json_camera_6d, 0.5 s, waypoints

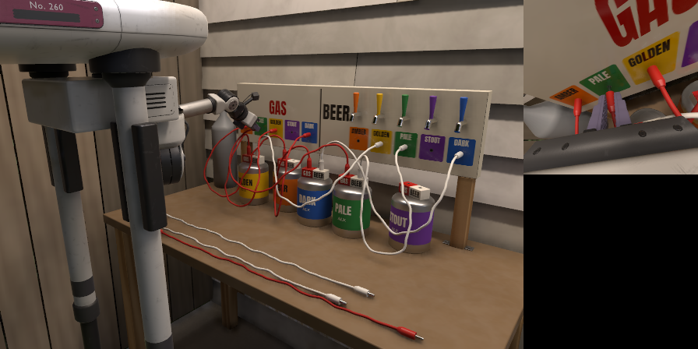R -27 -188 1590, 42 31 85, 71 46 -53, 14. Base. Camera 539, -1 -96 -27
{"arm": {"position": [-0.027, -0.188, 1.590], "rotation": [0.557, -0.830, 0.029, 0.714, 0.461, -0.526], "gripper": 0.014}, "base": [0.000, 0.000, 0.000]}

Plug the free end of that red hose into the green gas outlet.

{"arm": {"position": [-0.019, -0.190, 1.598], "rotation": [0.554, -0.832, 0.036, 0.718, 0.456, -0.526], "gripper": 0.000}, "base": [0.000, 0.000, 0.000]}
